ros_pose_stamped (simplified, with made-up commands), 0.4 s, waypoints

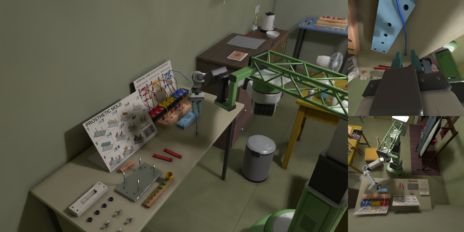R 771 38 93, -35 26 -90, -51 -86 -5, 26. Base. Camera -298 1078 1086, 64 -51 -57, -63 -78 -1
pose: {position: {x: 0.7706, y: 0.0378, z: 0.0929}, orientation: {x: -0.941, y: 0.254, z: 0.207, w: 0.083}}
gripper: {position: 0.0265}
base: {forward: 0.0000, left: 0.0000, turn_left: 0.000}

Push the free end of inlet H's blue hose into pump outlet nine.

pose: {position: {x: 0.7215, y: 0.0827, z: 0.0547}, orientation: {x: -0.848, y: 0.328, z: 0.389, w: 0.150}}
